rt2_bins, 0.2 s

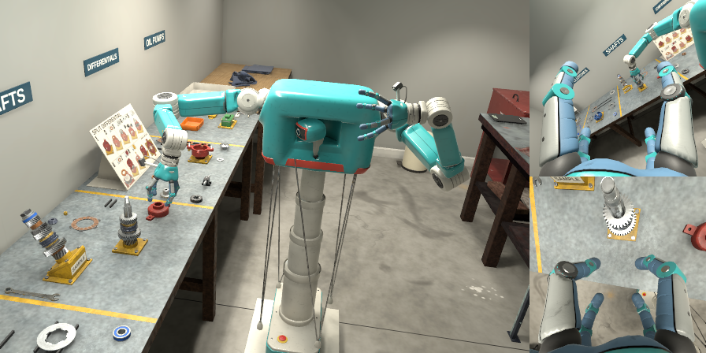R 407 -507 203, 16 -20 -97, -75 61 -25, 66, tips 0 -40 123, 40 0 123, 0 39 123, -39 0 123. L 417 116 566, 2 -99 -14, -99 -4 12, 126, tips 0 73 123, 73 0 123, 0 -73 123, -73 0 123. Base. Camera 1711 -10 957, -90 -10 -43, -14 99 6

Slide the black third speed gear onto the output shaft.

0 123 154 107 122 125 134 123 128 128 128 128 128 128 128 128 128 128 128 128 128 128 128 128 128 128 0 128 128 128 128 128 128 128 128 128 128 128 128 128 128 128
